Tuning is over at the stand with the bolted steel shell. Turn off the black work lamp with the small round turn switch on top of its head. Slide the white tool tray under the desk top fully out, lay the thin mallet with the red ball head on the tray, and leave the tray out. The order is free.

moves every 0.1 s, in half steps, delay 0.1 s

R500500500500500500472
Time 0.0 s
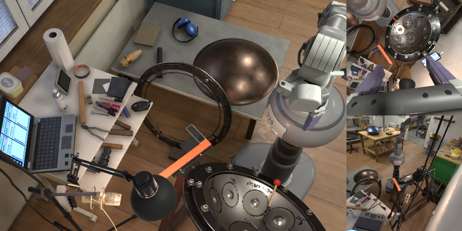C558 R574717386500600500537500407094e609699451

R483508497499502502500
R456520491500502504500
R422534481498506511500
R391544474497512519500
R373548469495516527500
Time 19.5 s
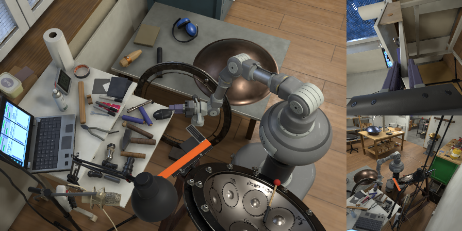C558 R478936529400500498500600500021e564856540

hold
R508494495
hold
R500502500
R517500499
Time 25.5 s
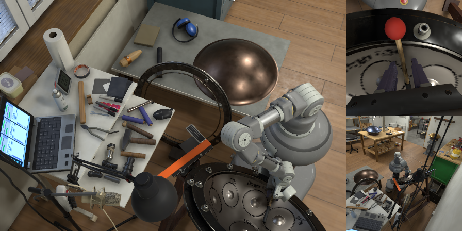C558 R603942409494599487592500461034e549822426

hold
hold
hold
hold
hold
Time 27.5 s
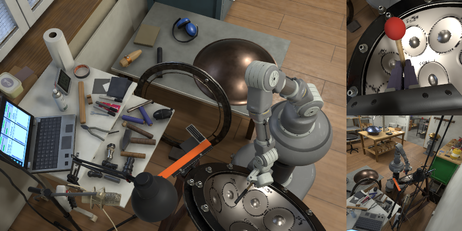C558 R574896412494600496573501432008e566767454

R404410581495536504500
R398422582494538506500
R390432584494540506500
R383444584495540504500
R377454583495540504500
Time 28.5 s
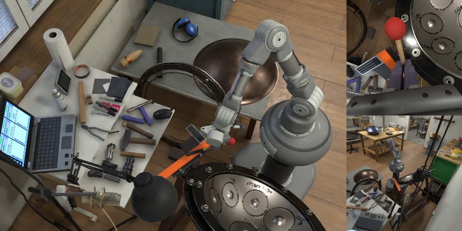C558 R529874442487599492530496405008e577758494

R359510569496536502500e447548531
R360518568496536502500
R362524569496536502500
R364530570496536502500
R367534572496536502500
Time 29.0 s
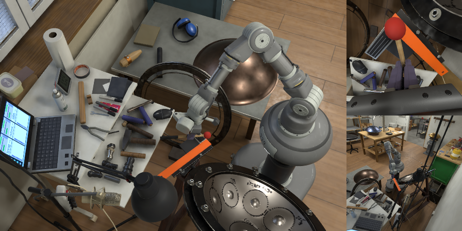C558 R502876455485599492506493400008e567768501

R370542574496534502500
R374550576496532502500
R381560583498532503500
R389568586498530503500
R400578591500528504500e450592511
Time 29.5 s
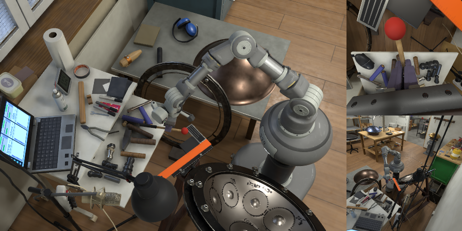C558 R478885470483598493483490402008e555784506

R410586590500526504500e451596509
R419596586500524504500e457600508
R430602581501520503500e460608508
R441602567501516503500e465606504
R454596551501510503500e471596498
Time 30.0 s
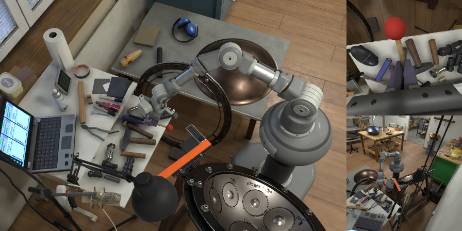C558 R461902486481598494468488406008e546803508

R466582535501506503500
R473568523
R484548514502502501500
hold
hold
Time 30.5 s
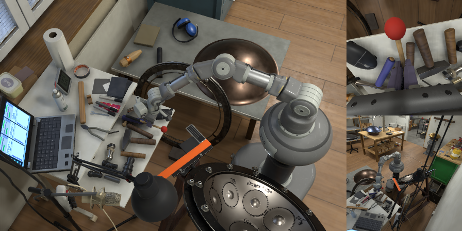C558 R455916493480598495464488407008e541819508

hold
hold
hold
R486516510
R471534520
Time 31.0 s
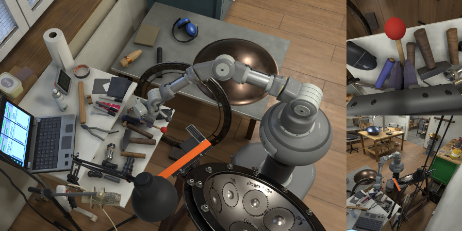C558 R455917493480598495464488407008e541820508

R457546527
R451548528
R457542523
R469538516
R483534508
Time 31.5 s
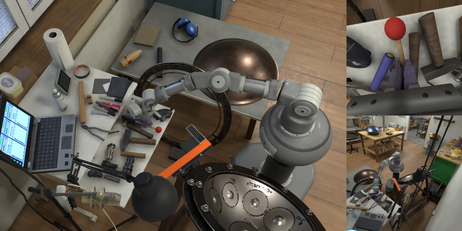C558 R447925497480598495464488407008e538836502

R492530505501500503515
R497522501501500503504
hold
R500506500500500500500
hold
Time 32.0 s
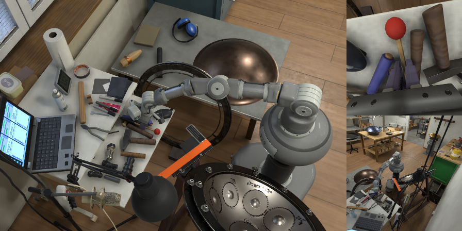C558 R445930498479598495464488407012e537843499

hold
hold
hold
hold
hold
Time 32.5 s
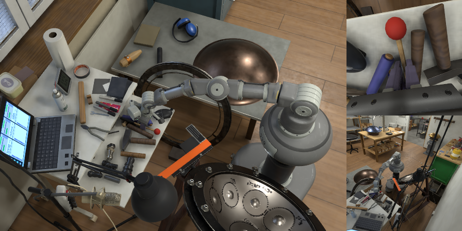C558 R445930498480598495464488407012e537844498

R499480502
R502460501
R503442499
R508430498500500500540
R516414494500500500540
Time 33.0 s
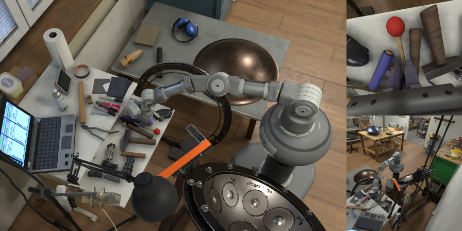C558 R446924498479598495464488407012e537840500

R528398489500500500540
R538386484500500500540e526368538
R544382483501500498540
R544388483499500497537
R541398483
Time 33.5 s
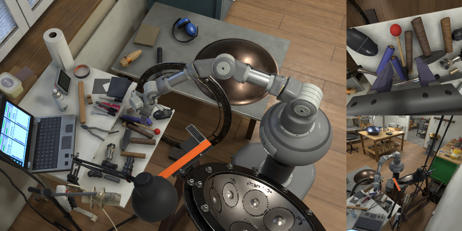C558 R451905496479598496464488407052e541818507

R535416486
R526434488
R517458492
hold
hold
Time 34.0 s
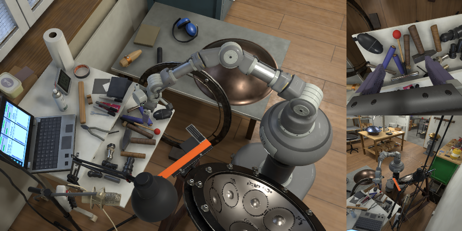C558 R457890494480598495464488407090e546803510

hold
hold
hold
hold
hold
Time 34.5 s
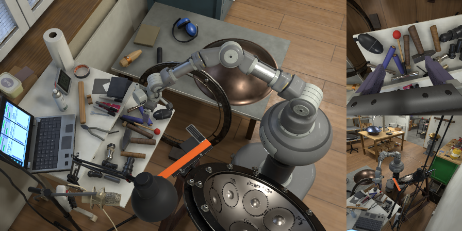C558 R457890493480598495464488407090e547803510

hold
hold
hold
hold
hold
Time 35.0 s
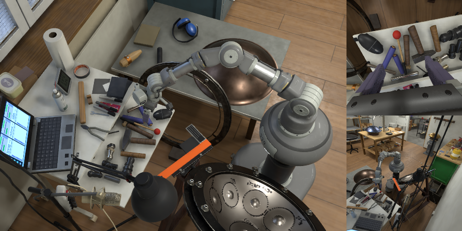C558 R457890493480598495464488407090e547803510

hold
hold
hold
hold
hold
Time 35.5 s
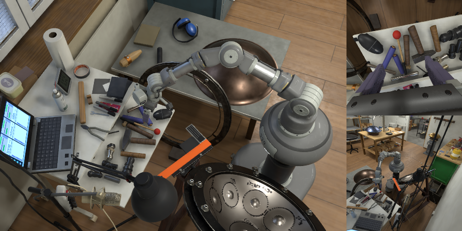C558 R457890493480598495464488407090e547803510

hold
hold
hold
hold
hold
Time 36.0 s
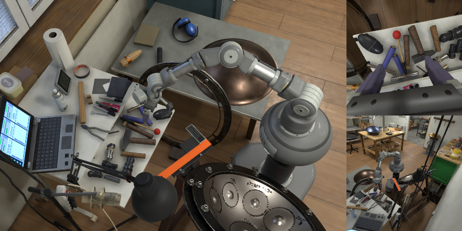C558 R457890493480598495464488407090e547803510

done
